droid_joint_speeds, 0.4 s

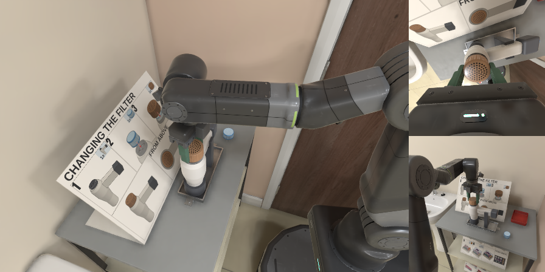R joints 3 28 65 0 87 -159, 571 -97 1040, 0 0 -100, -41 -91 0, 57. Torso joints 350. Base. Camera 488 311 1558, 8 -66 -75, -99 -10 -2

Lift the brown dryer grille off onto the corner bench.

[0.00, -0.02, -0.08, 0.00, 0.10, 0.00, 0.57, 0.000, 0.000, 0.000, 0.000]
